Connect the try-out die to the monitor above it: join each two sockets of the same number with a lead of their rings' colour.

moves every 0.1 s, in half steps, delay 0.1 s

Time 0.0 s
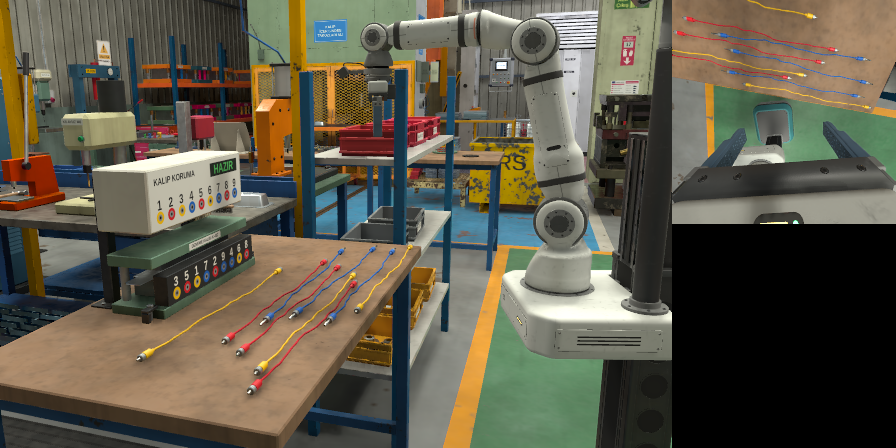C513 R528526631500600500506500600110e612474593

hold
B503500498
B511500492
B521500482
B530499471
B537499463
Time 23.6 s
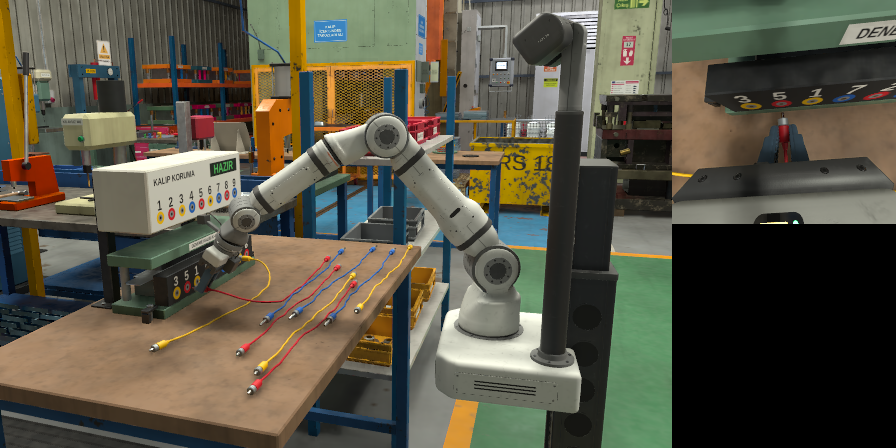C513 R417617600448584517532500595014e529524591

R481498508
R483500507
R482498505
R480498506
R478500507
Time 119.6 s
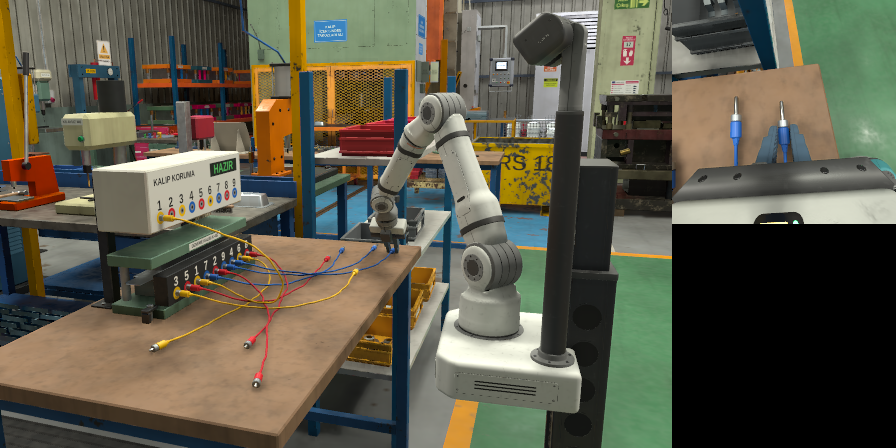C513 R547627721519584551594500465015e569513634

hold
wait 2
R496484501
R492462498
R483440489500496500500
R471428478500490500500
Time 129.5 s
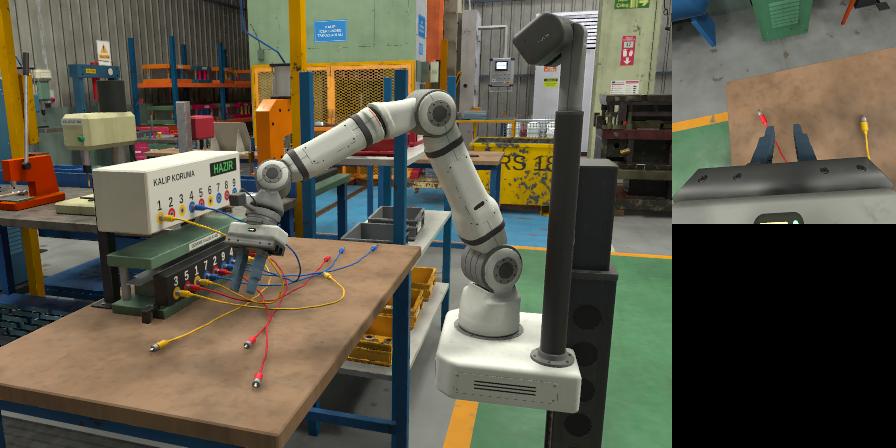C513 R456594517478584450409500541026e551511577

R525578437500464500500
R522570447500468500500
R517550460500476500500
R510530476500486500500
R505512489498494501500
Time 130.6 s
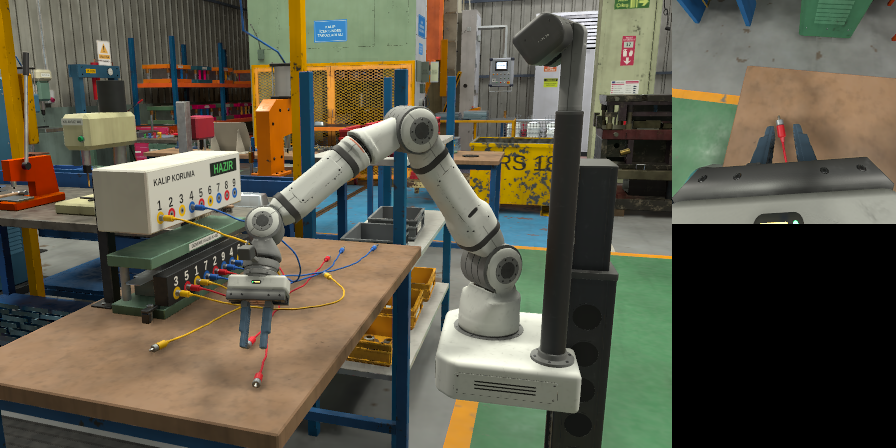C513 R461613502493584446401500512026e540520568

R506528491500492500500
R507542486500490500500
R507548486500488500500
R506546491500490500500
R504536495
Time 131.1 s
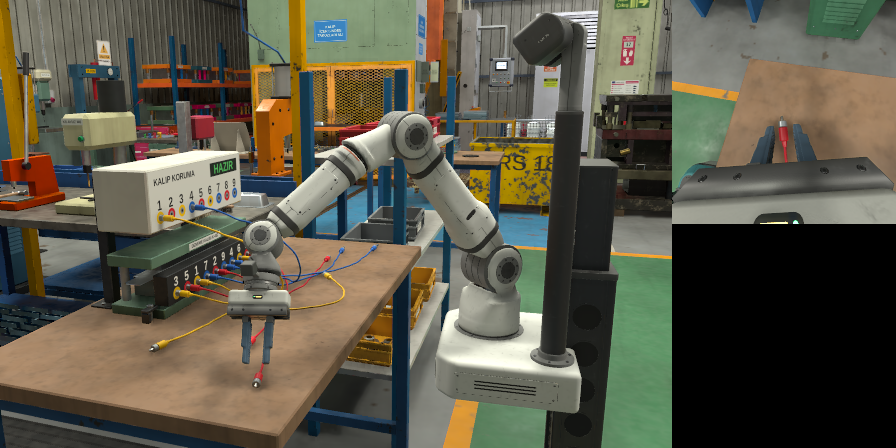C513 R463621500497584446400500505026e536523565

R503526498
R500522500
R500514500
R500504500
hold
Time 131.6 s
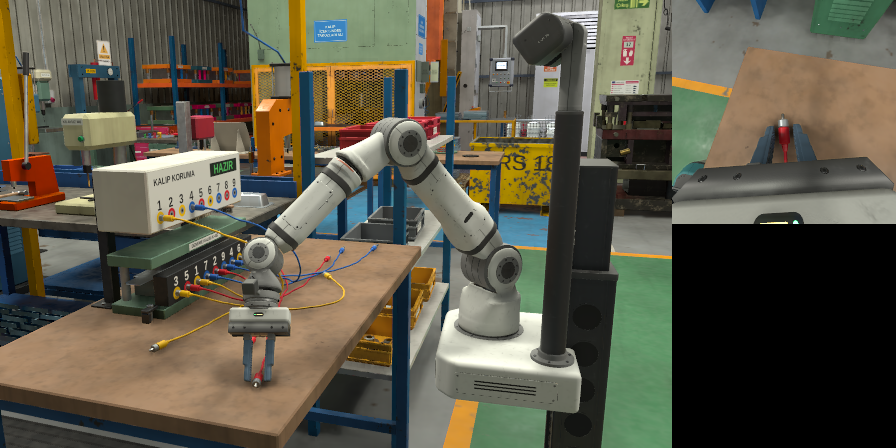C513 R463627499498584445400500503026e533526563

R500502500500500500474
hold
hold
hold
hold
hold
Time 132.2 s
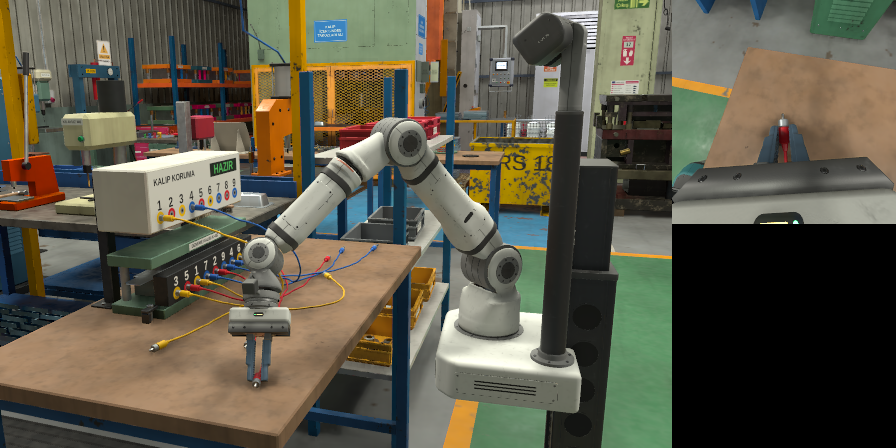C513 R463627499498584445400500503014e533526564

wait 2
R499484503
R498462508
R502436521500504500500
R508426533500512500500
R518426553500524500500
R527430569502532499500
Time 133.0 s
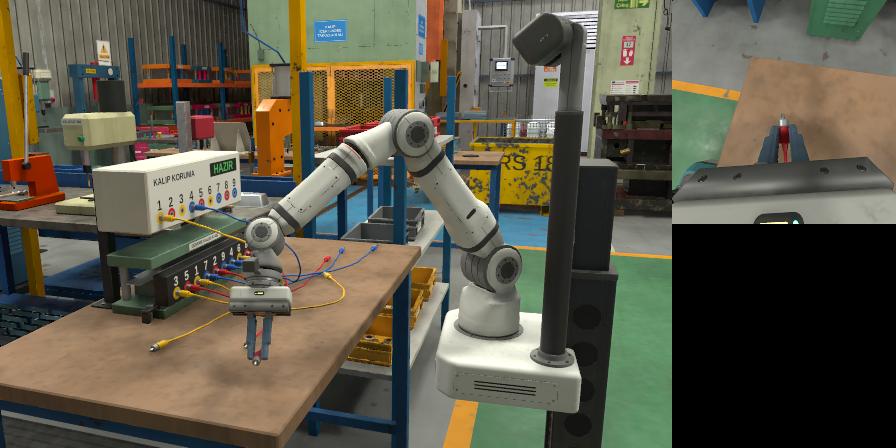C513 R464616503496584445400500507014e539520568

R532432577502536499500
R532434580500536500500
R532436580500538500500
R533436581502538499500
R533434579502538499500
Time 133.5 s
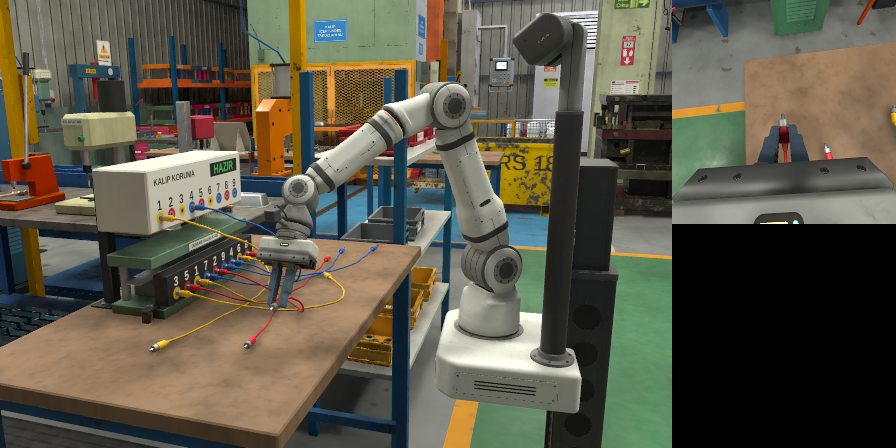C513 R472598523479584449408500539014e562506581

R531434578500538500500
R523438578500536500500
R515442579502536499500
R502448575502538499500
R490452572500538500500
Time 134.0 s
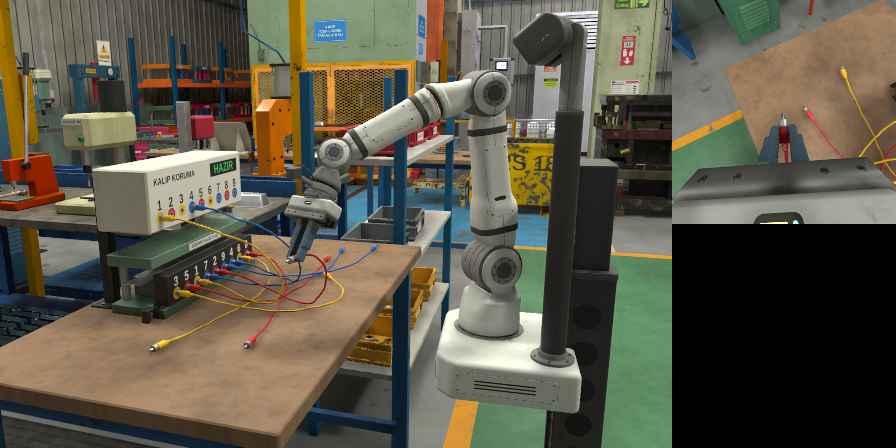C513 R479581545463584460427500568014e585501590

R473460571500538500500
R460464570502538499500
R448472566502538499500
R436478562500538500500
R421484562500538500500
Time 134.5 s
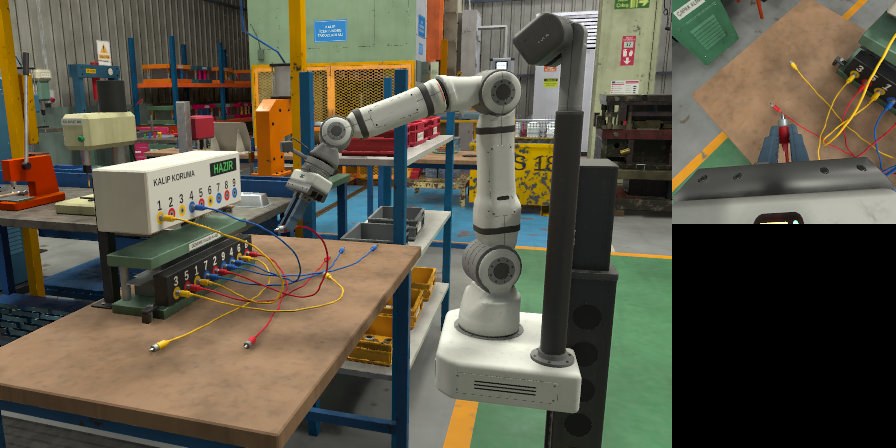C513 R471571564452584475455500589014e589501591

R413486561501538502500
R407490560501538502500
R406490558500538500500
R405490559500538500500
R406490558501538502500
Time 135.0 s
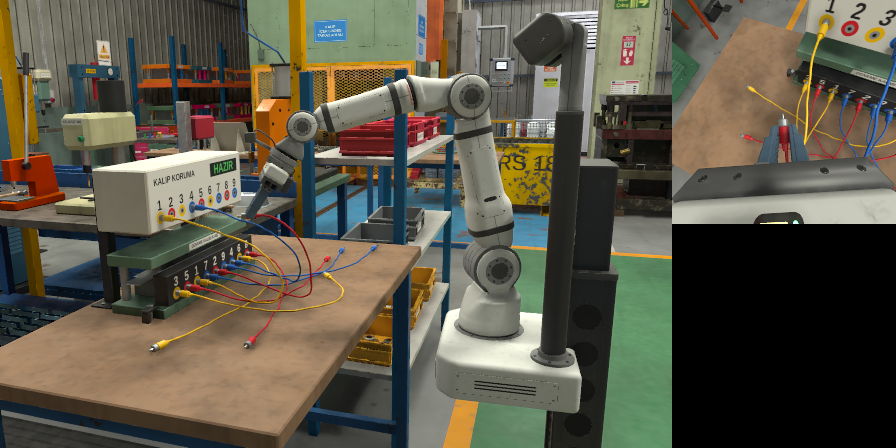C513 R448567580446584493488501599014e571503590

R407490560501538502500
R407490560501536502500
R410496556501534502500
R416502551500532500500
R432520538500522500500
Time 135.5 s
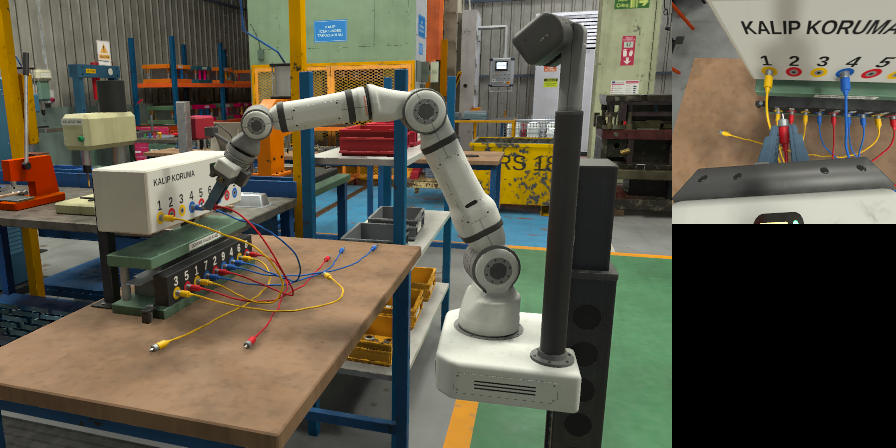C513 R424565596447584512522500597014e547512591

R449536525501510502500
R464530514
R474514508
R484506506
R494502502
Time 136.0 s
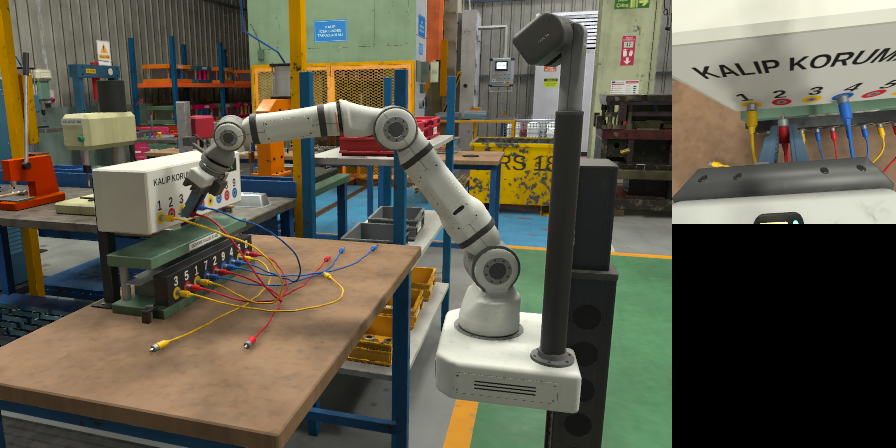C513 R410571603448584518532500595014e533520592

hold
hold
R492500503
R483500507
R478502507
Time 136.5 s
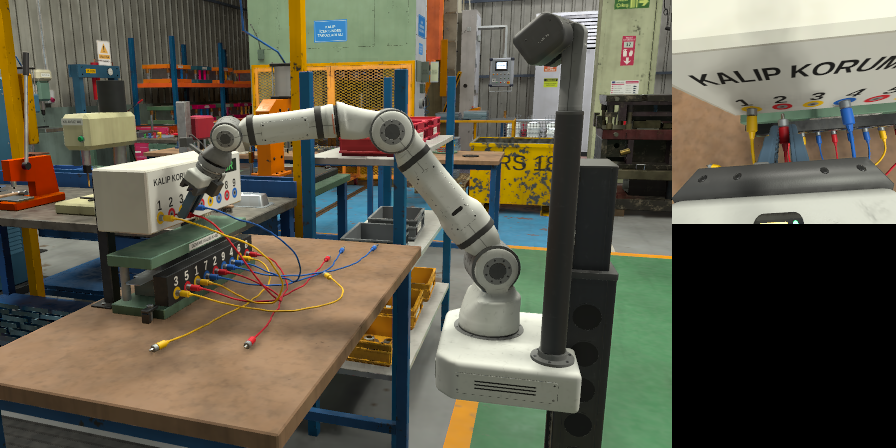C513 R408571603448584518532500595014e532522592

R483500507
R484498506
R478500507
R475504509
R477504508
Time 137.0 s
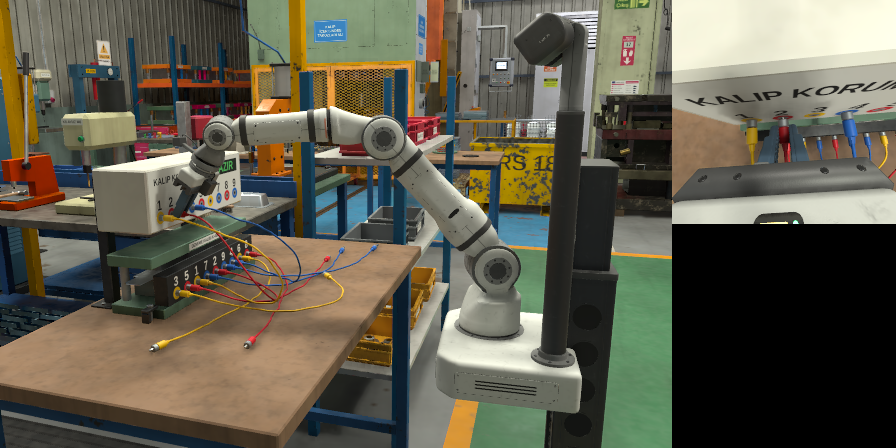C513 R405571605449584517533500595014e527525593

R480504506
hold
R486504504
R494504502
R498504501
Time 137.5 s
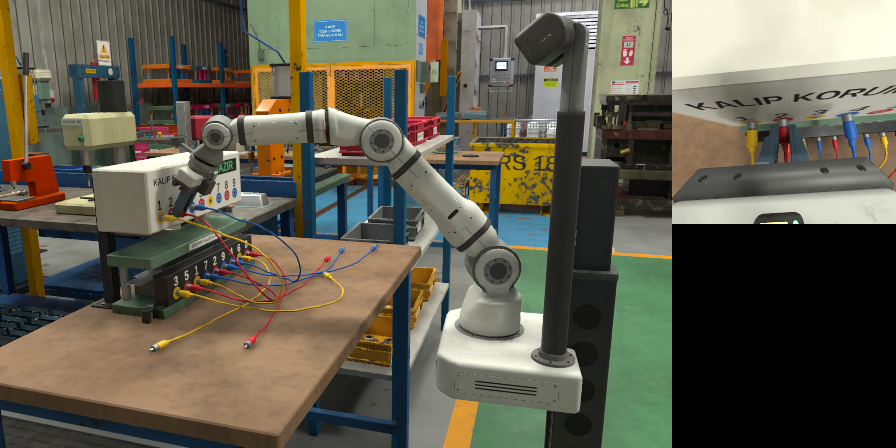C513 R404571605450585517533500595014e526527593

R500502500
R502502499
hold
hold
R502502499499500498512
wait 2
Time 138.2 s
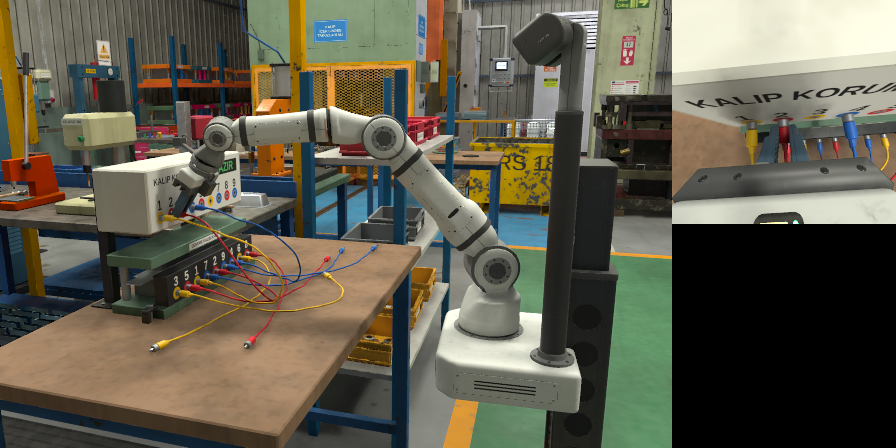C513 R404571605448583518532500595014e527525593

hold
hold
hold
R506490498
R518474495
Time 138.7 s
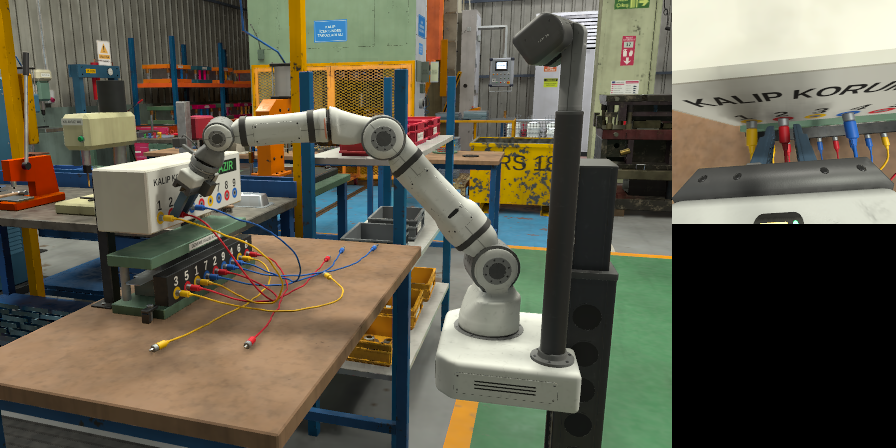C513 R404571604448584517532500595026e527525593

R534458494
R551448497500502500500
R568456515500508500500
R583476538500514500500
R594492557502518499500
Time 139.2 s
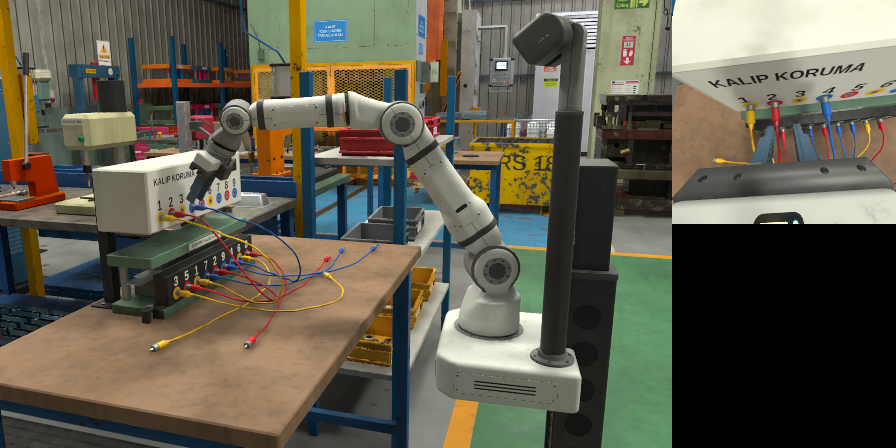C513 R417561606449584519536500593026e538517592

R596498564502518499500
R596500564499518498500
R596500564499520498500
R596500564500520500500
R596498564500520500500
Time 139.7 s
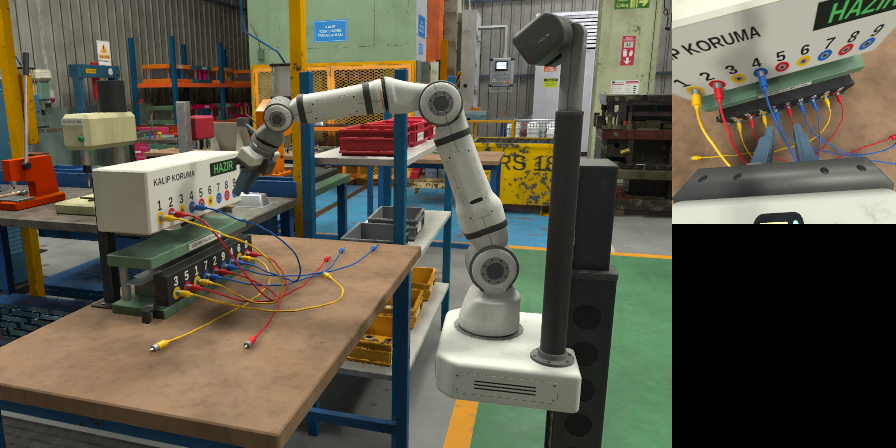C513 R443561623453584528551500586026e560506595

R596500564501520497500
R596502564501520497500
R594512562500520500500
R592524561500522500500
R583546555501522497500
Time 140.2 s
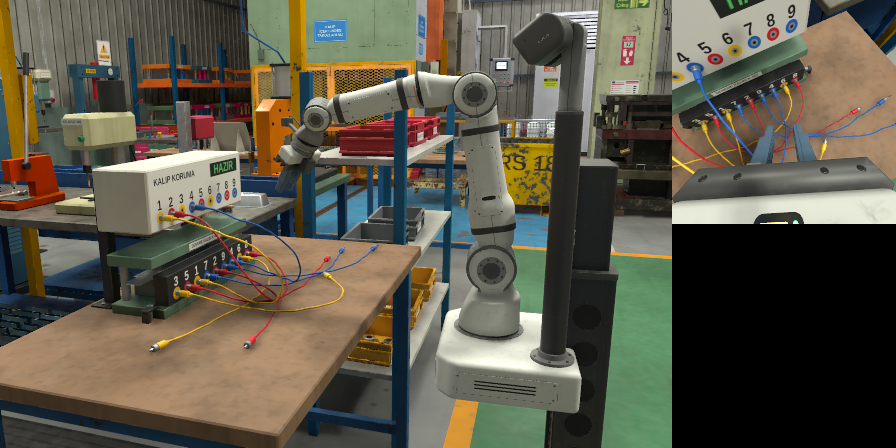C513 R466562638458584535565501576026e580502595

R571568549501522497500
R560584539500522500500
R546596529500522500500
R533604521502522499500
R528608520502520499500
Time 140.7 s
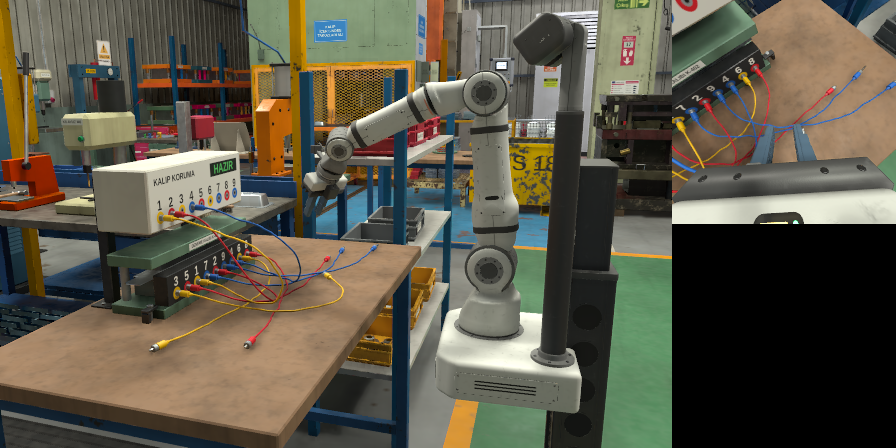C513 R485584650467584543580501560026e586501594

R527606518500518500500
R527600515499518498500
R522584512499516498500
R516560509500510500500
R511534505500506500500
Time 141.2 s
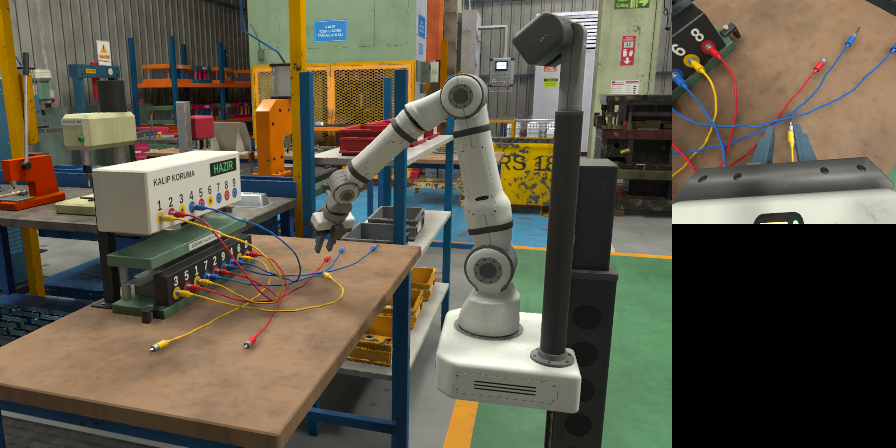C513 R491608654474584548588500548026e575503599

R504514502
R500504500
hold
hold
hold
R501512502500502500500
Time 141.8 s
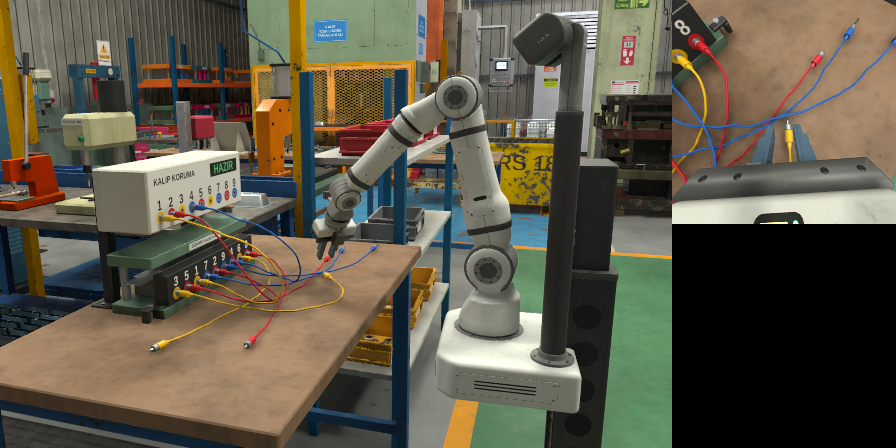C513 R492613655476584548589500545026e572503600

R505528504
R506542506500502500500
R506548506500504500500
R504546502
R503538501
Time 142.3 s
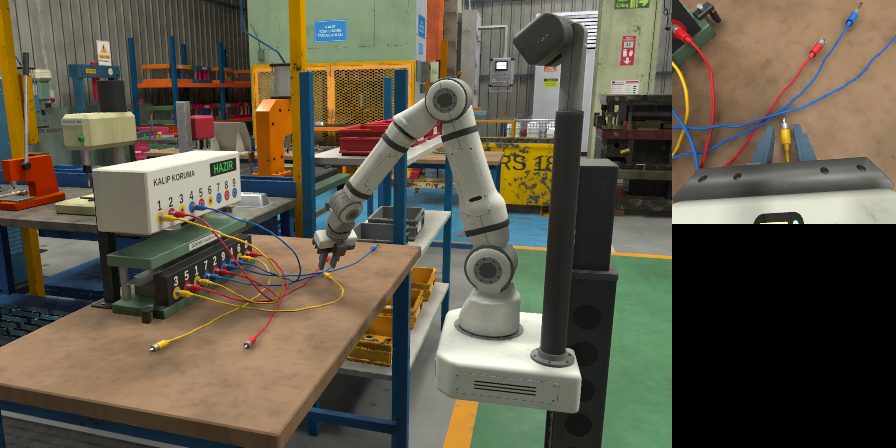C513 R493621656477584549590500543026e567505602

R502528499
R502520499
R500512500
hold
hold
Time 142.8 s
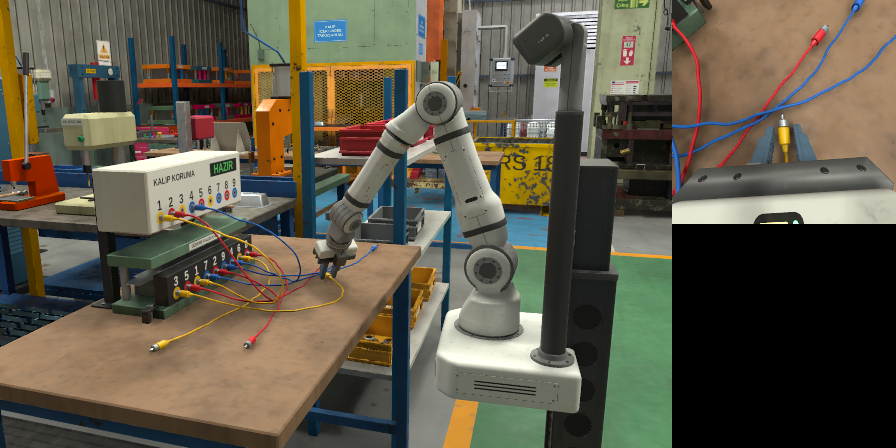C513 R493628656477584549590500543026e562507604

R500502500500500500474
hold
hold
hold
hold
hold
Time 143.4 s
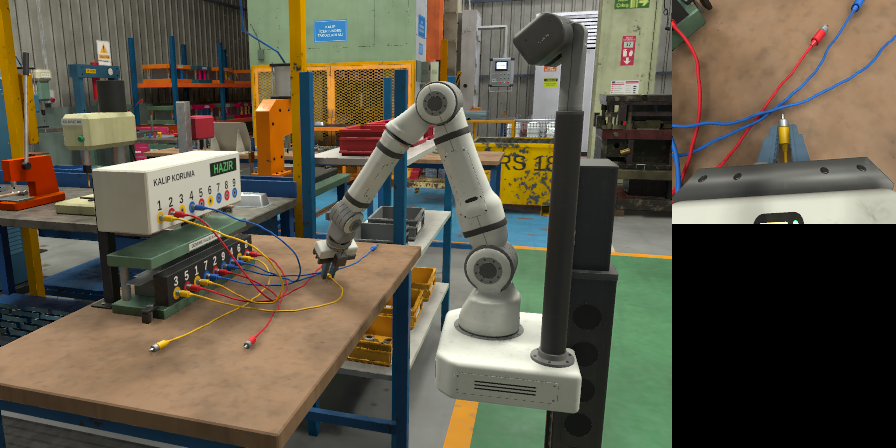C513 R493627656477584549590500543014e562507604

hold
hold
R497482499
R495460496
R496436486500498500500
R498424472500494500500
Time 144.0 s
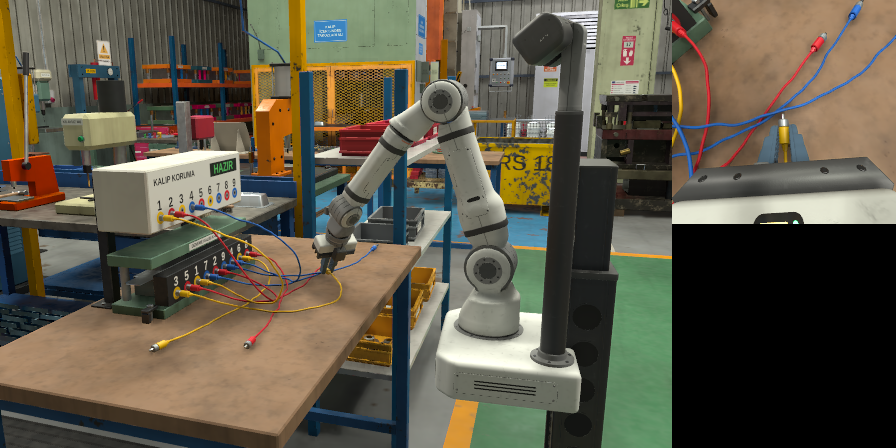C513 R493622655477584549590500543014e565506603

R507418452500490500500
R515418437500486500500
R520420429500482500500
R519420427500482500500
R520420426500482500500
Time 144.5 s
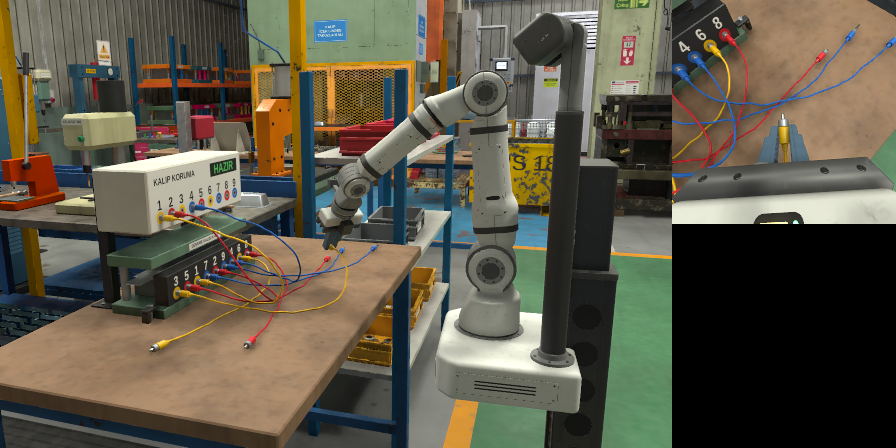C513 R496600640471584546584500554014e586501594

R518420426500482500500
R507420428499480498500
R491420429499478498500
R465426434500476500500
R439434442498476501500
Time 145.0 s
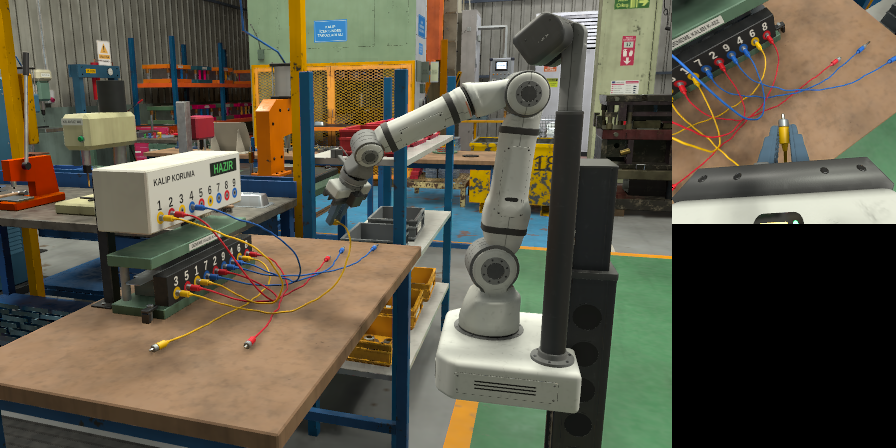C513 R497579621463584540573500568014e606502591

R414450459497476499500
R398466474500478500500
R392478486501480502500
R390486494501482502500
R389490500498482501500
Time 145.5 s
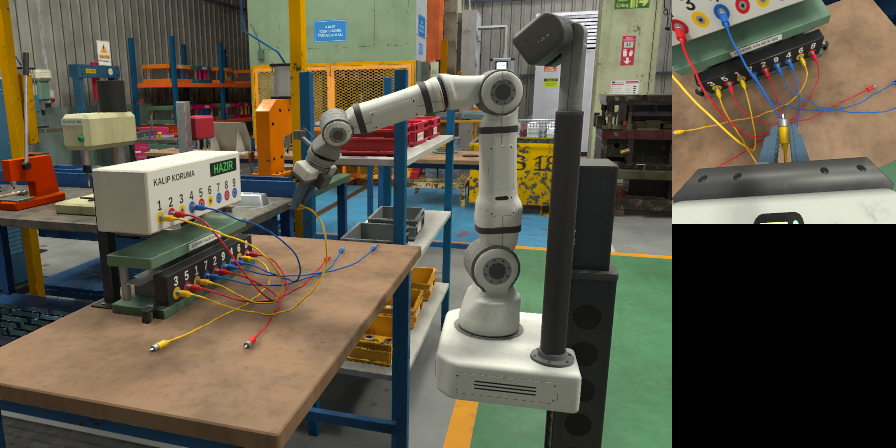C513 R473568612456584532558500581014e592501592

R388490498498482501500
R390490497501482502500
R390490497501482502500
R389490500501482502500
R391490499499484503500
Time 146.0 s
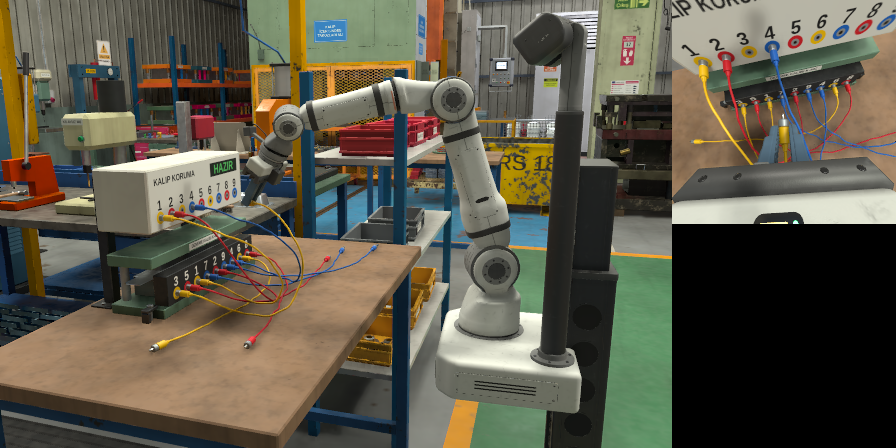C513 R446566612452584525545500589014e566505593

R395494498499484503500
R401502499501484502500
R421522505500490500500
R443536509
R463528510
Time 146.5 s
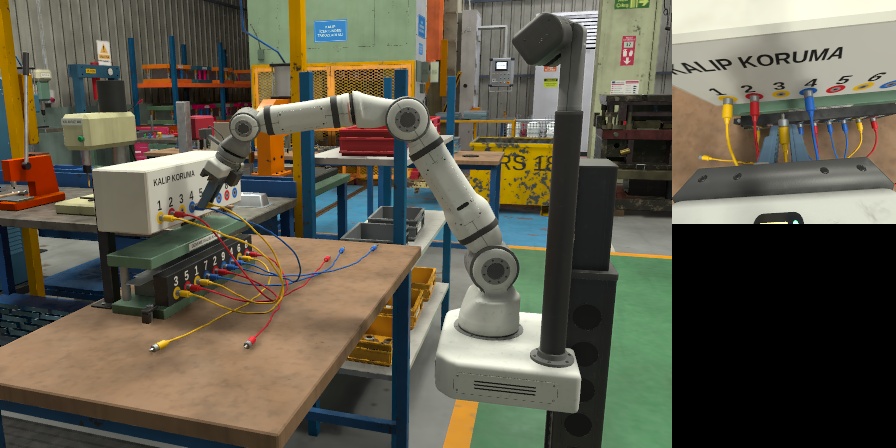C513 R418568612449584518533500595014e542515595

R473514511
R484506506
R494502502
hold
hold
hold
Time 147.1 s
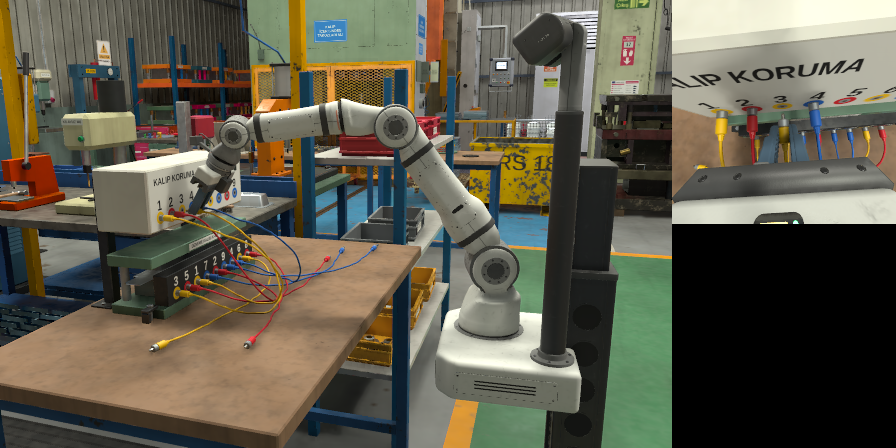C513 R413571614449584518533500595014e535519596

hold
R493500504500498500500
R486500507
R483502507
R484500506
R486500504
R483500507
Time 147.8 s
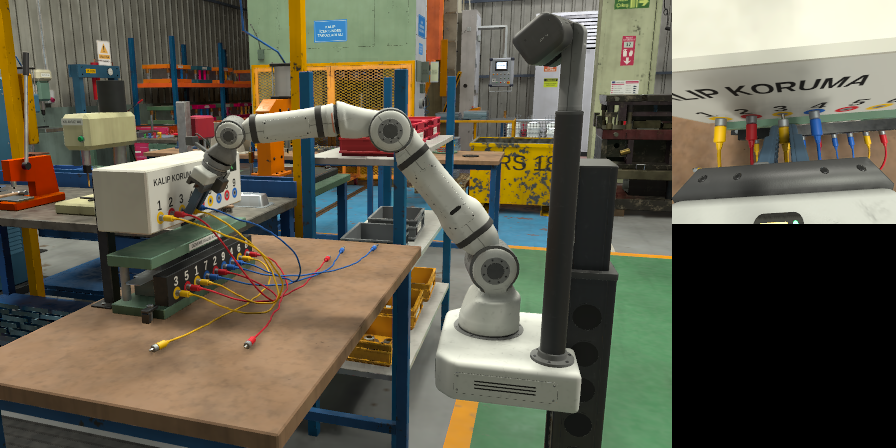C513 R410571615449584517532500595014e532522597

R479502509
R479502509
R483502507
R484502506
R491502504
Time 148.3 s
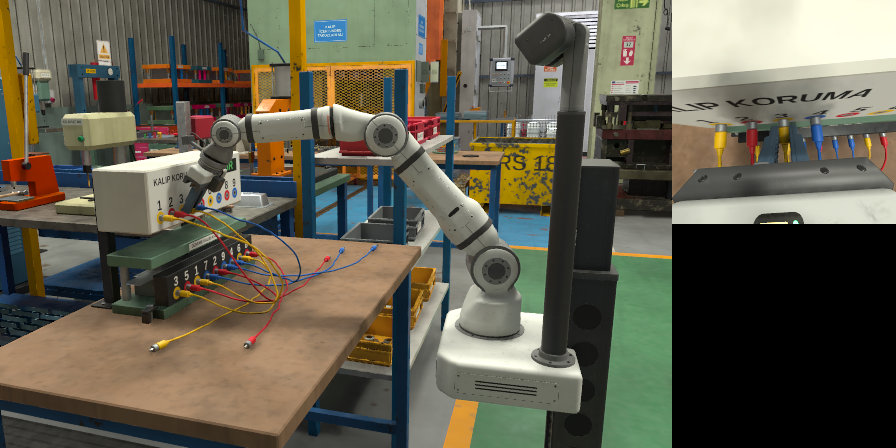C513 R408571616450585517532500595014e529524597

R497502502
R503502501
R504502499
hold
hold
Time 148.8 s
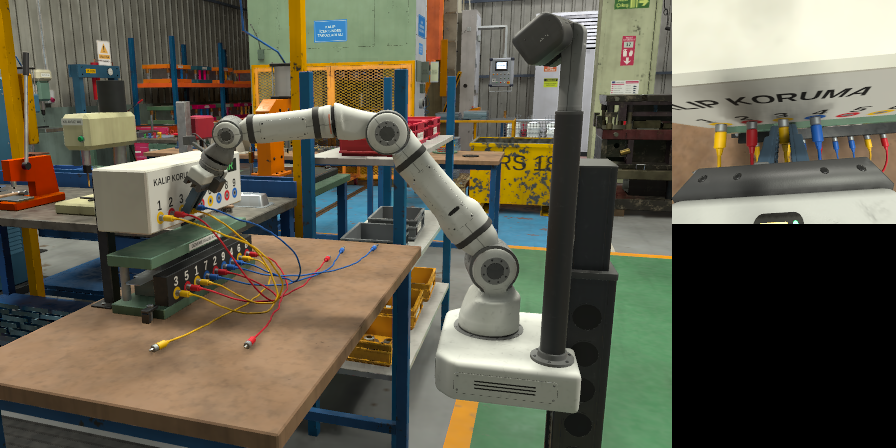C513 R408571616448584517532500595014e531523597

R504502499500500500512
hold
hold
hold
hold
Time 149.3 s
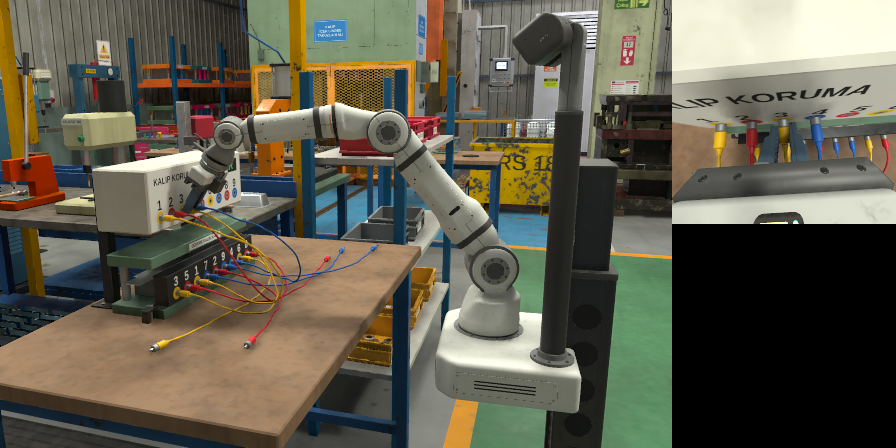C513 R408571616447583517532500595014e531522597

hold
R502498499
hold
R508490497
R518476495
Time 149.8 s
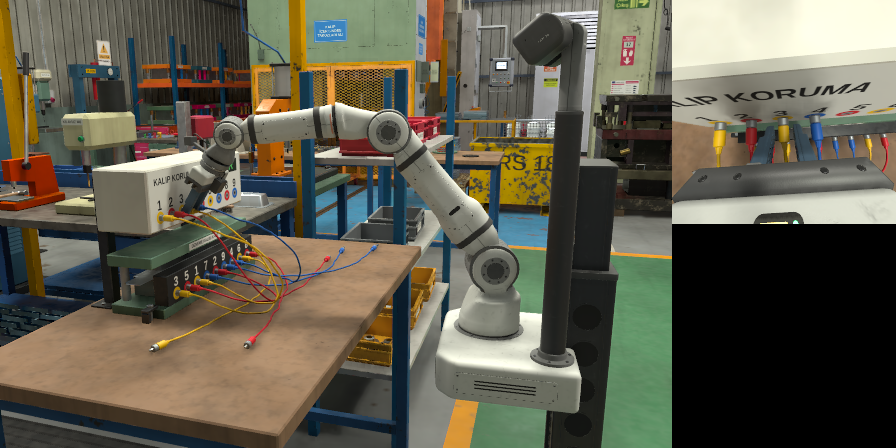C513 R408571615448584517532500595026e531522597

R533460495500502500500
R547450498500504500500
R558456519500510500500
R569474550500518500500
R574492575499524498500
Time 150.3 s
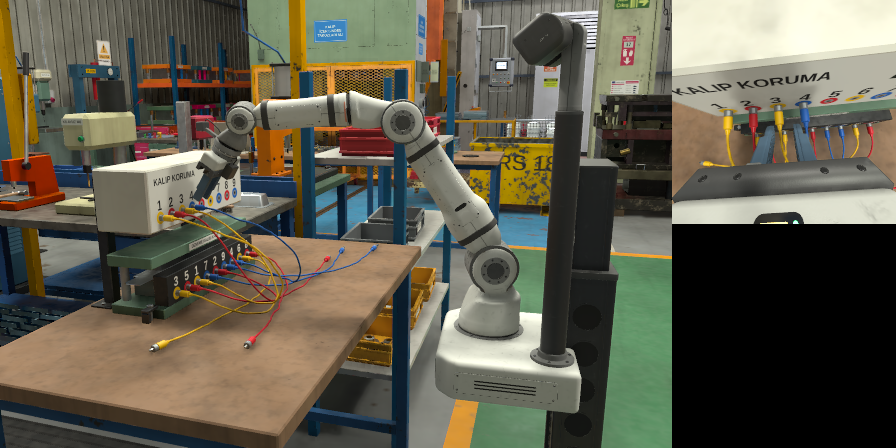C513 R416563615448584518534500594026e541516596

R577498583499526498500
R577500583502526499500
R576500581502526499500
R576500581500528500500
R577500583500528500500
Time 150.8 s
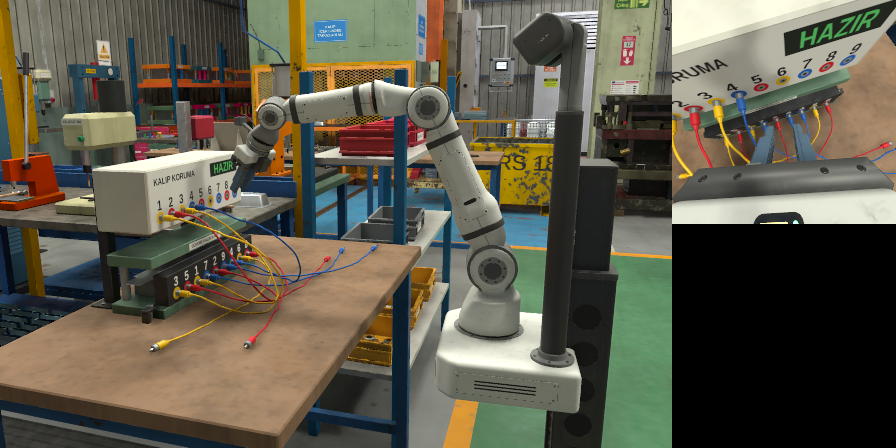C513 R439561637454584530556500583026e556508600

R577498583502526499500
R576498581501526497500
R576500581499528498500
R578500580500528500500
R579498582500526500500
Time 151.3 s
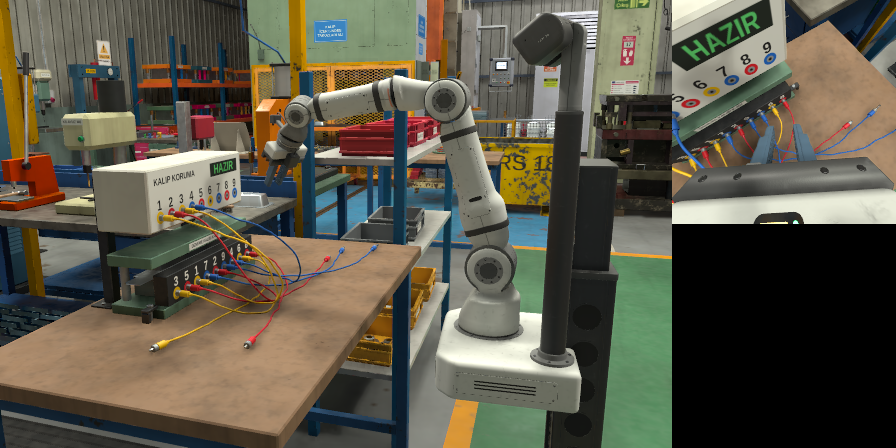C513 R459561659464584540575500567026e567505602

R578498580502526499500
R576500581502528499500
R578500580500528500500
R578502580500528500500
R578506580502528499500
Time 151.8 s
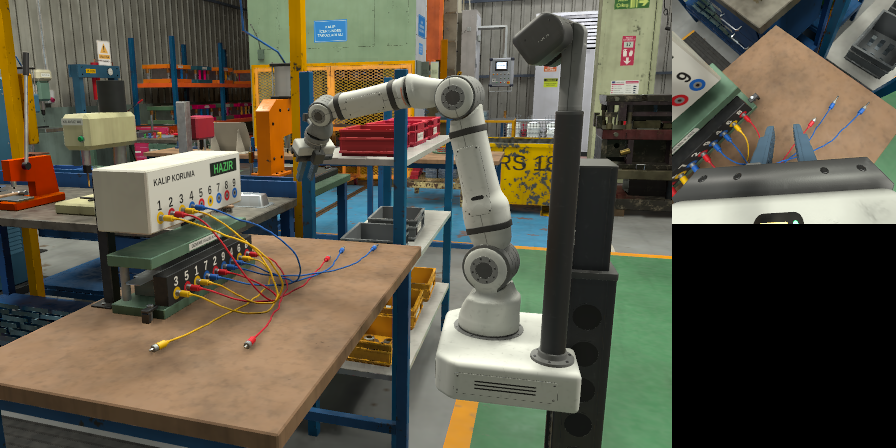C513 R480561681474584548589501546026e574503604

R577516579501528497500
R576530577499528498500
R571544573500530500500
R566554566502530499500
R560566561502528499500
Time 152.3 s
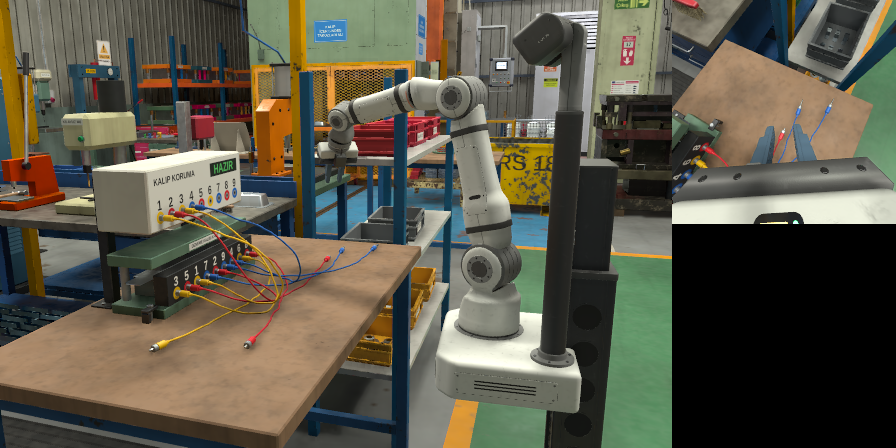C513 R501567702488584553598501521026e575504608

R557576556502528499500
R553584551500528500500
R548584547500528500500
R548584547500526500500
R548586547502526499500
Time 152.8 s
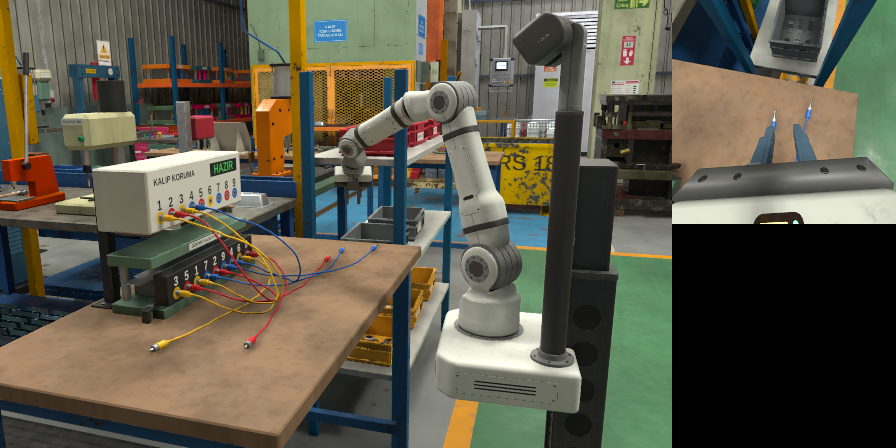C513 R516587716502584554600500495026e571507618

R549584544502526499500
R545580542500524500500
R539566537500520500500
R527546525500514500500
R516526513500510500500
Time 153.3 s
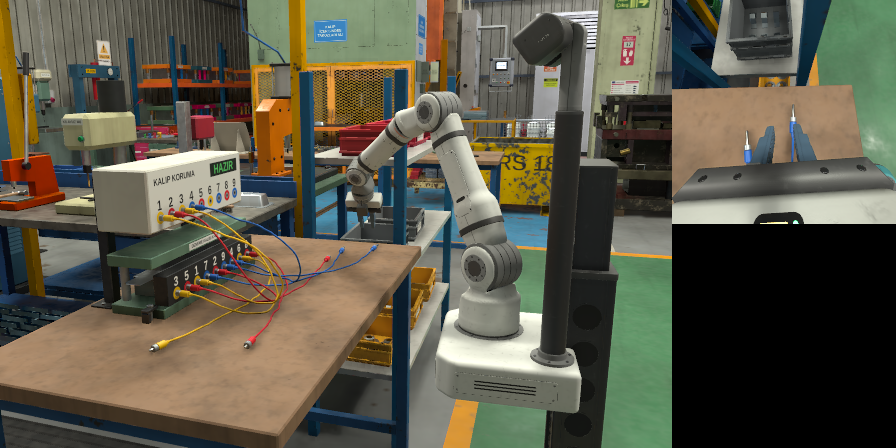C513 R528609728514584552596500473026e565513631

R506510506
R501502502
hold
hold
hold
R504512502500502500500
